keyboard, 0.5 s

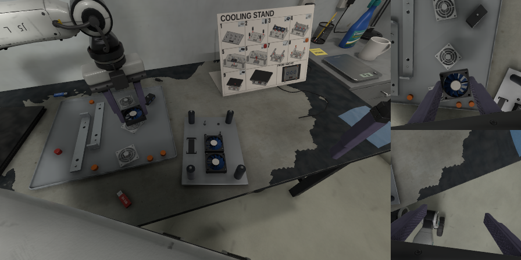R 366 301 162, 0 100 0, 97 0 -25, 128. L -190 360 349, -1 100 0, 88 0 48, 59. Base. Head 15 52. Camera 468, 0 78 62, 100 0 0

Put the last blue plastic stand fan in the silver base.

L> d122 f1 w5 e16 x10
